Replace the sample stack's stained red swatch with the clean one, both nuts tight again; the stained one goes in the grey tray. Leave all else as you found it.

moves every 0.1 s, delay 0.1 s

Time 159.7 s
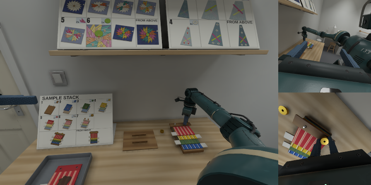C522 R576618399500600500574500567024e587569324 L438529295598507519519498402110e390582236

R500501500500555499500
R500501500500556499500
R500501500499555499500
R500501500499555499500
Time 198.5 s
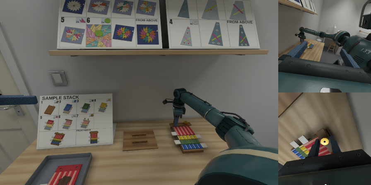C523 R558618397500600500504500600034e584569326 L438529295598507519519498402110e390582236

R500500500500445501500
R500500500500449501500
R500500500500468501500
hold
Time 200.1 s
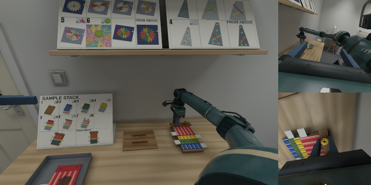C522 R558618397500600500510500600025e584569326 L438529295598507519519498402110e390582236

R500500500500556499500
R500500500500555499500
R500501500499555499500
R500501500499555499500
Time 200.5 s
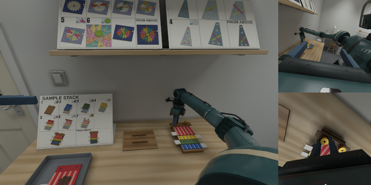C523 R558618397500600500580500559025e583571326 L438529295598507519519498402110e390582236

R500501500500555499500
R500501500500555499500
R500501499499555499500e499502500
R500501499499555498500
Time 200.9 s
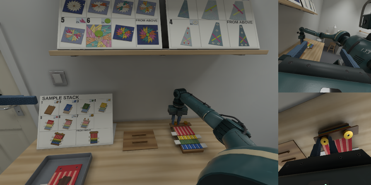C522 R558618397499600500598501480025e582572326 L438529295598507519519498402110e390582236

R500501499499555498500
R500501500500555498500
R500501499500555498500
R500501499499555498500
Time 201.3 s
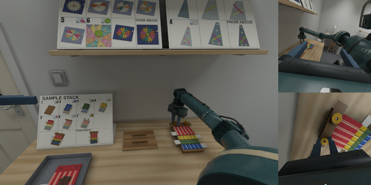C522 R558618397500600500559500420024e581574326 L438529295598507519519498402110e390582236

R500501499499555499500
R500502499499552499500
R500502499499539499500
R500502499499525499500
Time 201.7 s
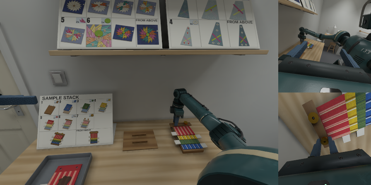C523 R558618397500600501475501403024e579577325 L438529295598507519519498402110e390582236

R500502499499512499500
hold
hold
R500500500500500500500
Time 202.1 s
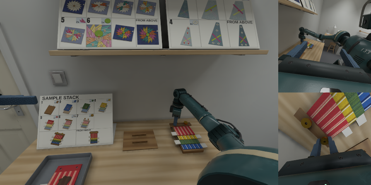C522 R558618397500600501459501409024e579578325 L438529295598507519519498402110e390582236

hold
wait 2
R500501499499492500510
R500501498499481500500
R500501499500466501500
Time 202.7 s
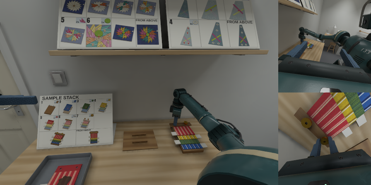C523 R558618397500600500463500407030e579578325 L438529295598507519519498402110e390582236

R500500500500452502500
R501499500500446501500
R501499501500445501500
R500500501500445502500
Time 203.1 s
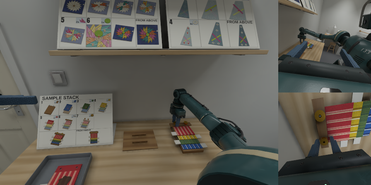C522 R559619397500600500537500407034e580575325 L438529295598507519519498402110e390582236

R500500500500445502500
R500500500500445501500
R500499500501445501500
R500500500500445502500
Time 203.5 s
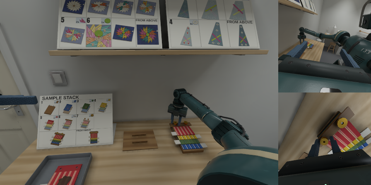C523 R559619397500600500590500456034e581574326 L438529295598507519519498402110e390582236

R500500500500445501500
R499500501500445501500e503492501
R500500500500445501500
R501499500500445502500
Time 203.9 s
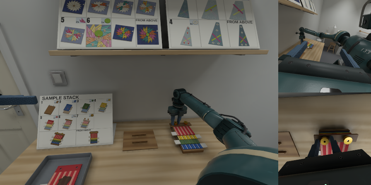C523 R558619397500600500588500547034e583570326 L438529295598507519519498402110e390582236

R500500500500445502500
R500500500500445501500
R500500500501446501500
R500500500501446501500
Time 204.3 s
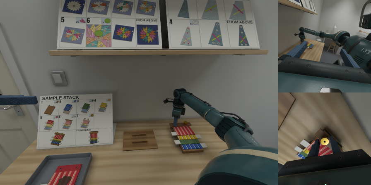C522 R559619397500600499534501594034e584569326 L438529295598507519519498402110e390582236

R500500500500445501500
R500499501500445501500
R500500500500449501500
R500500500500468501500
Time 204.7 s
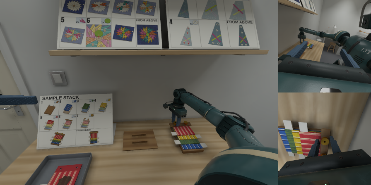C522 R559619397500600500445500584034e584568326 L438529295598507519519498402110e390582236

hold
hold
R500500500500500500486
hold
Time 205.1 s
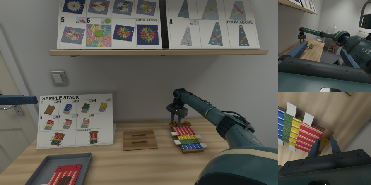C523 R559619397500600500431500572034e584568326 L438529295598507519519498402110e390582236

hold
hold
R500500500500504500500
R500500500500523499494
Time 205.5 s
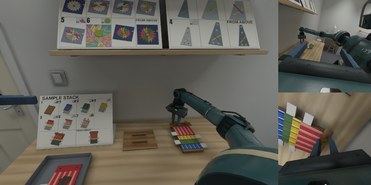C523 R558619397500600500431500572025e584568326 L438529295598507519519498402110e390582236

R500500500500544499500
R500500499500554499500
R500500499499555499500
R500500499499555499500e499500501
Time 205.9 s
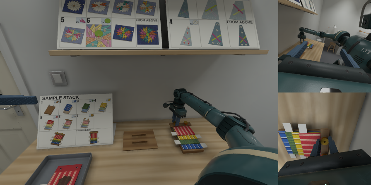C523 R558619397499600501489499599025e584569326 L438529295598507519519498402110e390582236

R500500499499555498500
R500501499499554498500
R500501499499555499500
R500501499499555499500
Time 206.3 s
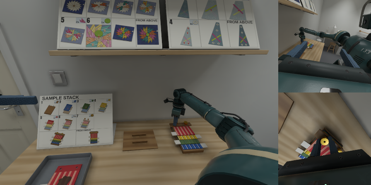C523 R558619397500600500566500575025e584570326 L438529295598507519519498402110e390582235

R500501499499556499500
R500501499499556499500
R500501499499555499500
R500501499500555499500
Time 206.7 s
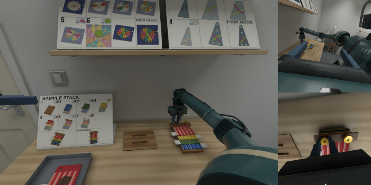C523 R558619397500600500600500501025e582572326 L438529295598507519519498402110e390582235

R500501499500555498500
R500501499499555498500
R500501499499555499500e498503500
R500501499499555499500
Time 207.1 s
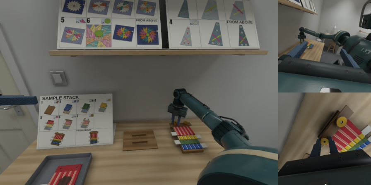C523 R558619397500600500575500433025e581574325 L438529295598507519519498402110e390582236

R500502499499555498500
R500502499499555498500
R500502499499552498500
R500502499499539499500
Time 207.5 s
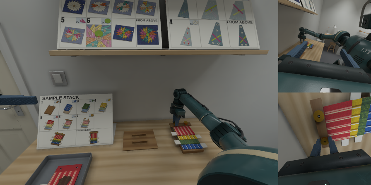C522 R558619397500600501491501400025e579577325 L438529295598507519519498402110e390582236

R500502498499524500500
R500502498499512500500
hold
hold
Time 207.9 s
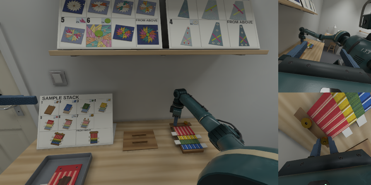C523 R559618397500600501460501409025e579578325 L438529295598507519519498402110e390582236

R500500500500500500500
hold
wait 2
R500501499499491500510
R500502498499481500509
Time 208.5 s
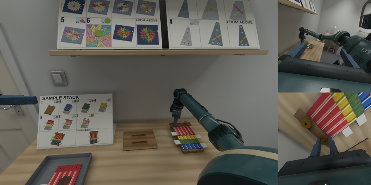C523 R558618397500600501460500408025e579578325 L438529295598507519519498402110e390582236

R500502499499466500500
R500500500500452501500
R500499501500446502500
R500499500500445502500
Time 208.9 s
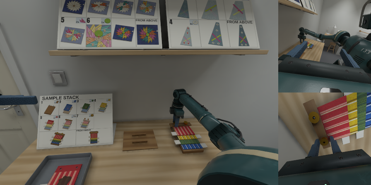C523 R558619397500600500507500400035e579577325 L438529295598507519519498402110e390582236

R500499500501446502500
R500499500501446501500
R500500500500445501500
R500500500500445501500
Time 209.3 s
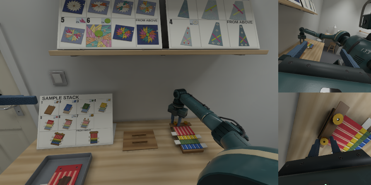C523 R558619397500600500585500447034e582574325 L438529295598507519519498402110e390582236

R500500500500445501500
R500499501500445501500
R500500501500445502500e503493501
R500500500500446502500
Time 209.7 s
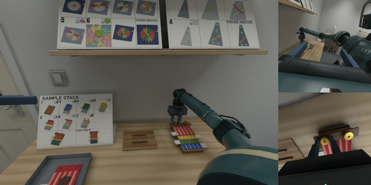C522 R558619397500600500596500527034e583572326 L438529295598507519519498402110e390582236

R501500500500445501500
R500500500500445501500
R500500500500445501500
R500500500501445501500
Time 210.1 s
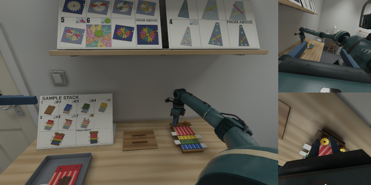C522 R558619397500600499544501590034e584570326 L438529295598507519519498402110e390582236

R500499500501445502500
R500500500500445501500
R500500501500446501500
R500500500500449501500
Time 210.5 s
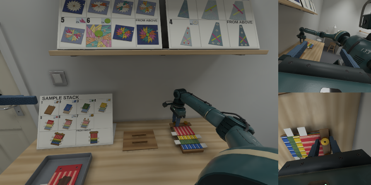C522 R558619397500600500463500593034e584569326 L438529295598507519519498402110e390582236

R500500500500468501500
R500500500500489500500
hold
R500500500500500500486
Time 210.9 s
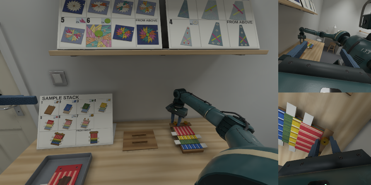C522 R558619397500600500430500572034e584568326 L438529295598507519519498402110e390582236

hold
hold
hold
R500500500500504500500
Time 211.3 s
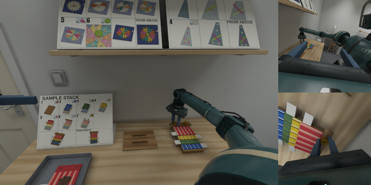C523 R558619397500600500430500572025e584568326 L438529295598507519519498402110e390582236

R500500500500524500494
R500500500500544499500e501499500
R500500500500553498500
R500500500500555498500
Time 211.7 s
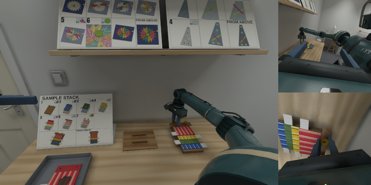C523 R558619397500600500469500595025e585568326 L438529295598507519519498402110e390582236

R500500499499555499500
R500500499499555499500
R500500499499555499500
R500500499499555499500
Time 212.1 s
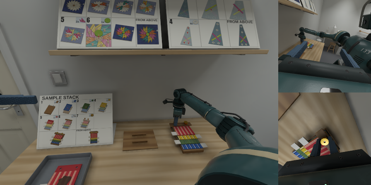C523 R558619397500600500549500587025e584570326 L438529295598507519519498402110e390582236

R500500499499555499500
R500500499499555499500
R500500499499555499500
R500501499499555498500
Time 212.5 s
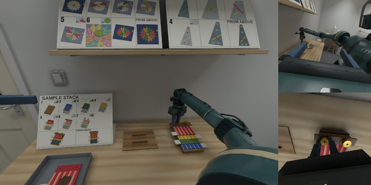C523 R558619397499600500598500521025e583572325 L438529295598507519519498402110e390582236

R500501499499555498500
R500501499500554498500
R500501499500555498500
R500501499499555499500e498502500
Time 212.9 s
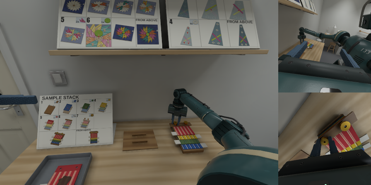C523 R559619397500600500582500442025e581574325 L438529295598507519519498402110e390582236

R500501499499555499500
R500501499499555498500
R500501499499555498500
R500501499499552499500
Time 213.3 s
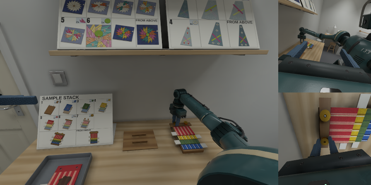C522 R559619397500600500521500402025e580576325 L438529295598507519519498402110e390582236

R500501499499539499500
R500501499499524499500
R500501499499512500500
R500501499499504500500
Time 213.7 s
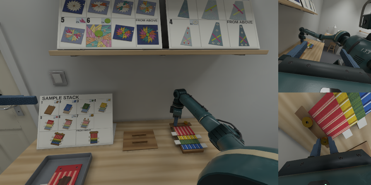C523 R559619397500600500461500408025e579578325 L438529295598507519519498402110e390582236

hold
hold
R500501499499492500510
R499501498499481500509
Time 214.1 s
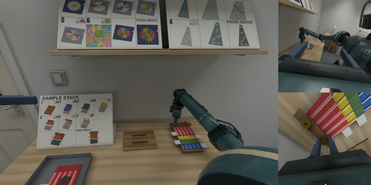C523 R559619397500600500460500408026e579578325 L438529295598507519519498402110e390582236

R500499500500466501500
R500499501500452502500
R500499501500446502500
R500499500500446501500
